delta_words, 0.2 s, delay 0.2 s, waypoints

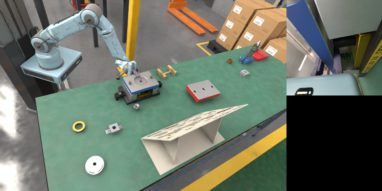R 54 689 746, 55 -2 -84, 1 100 -1, 22. Camera 765, 10 74 66, 99 -13 0

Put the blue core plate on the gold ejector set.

R down 6 tipnear 1 tipright 1 close 12
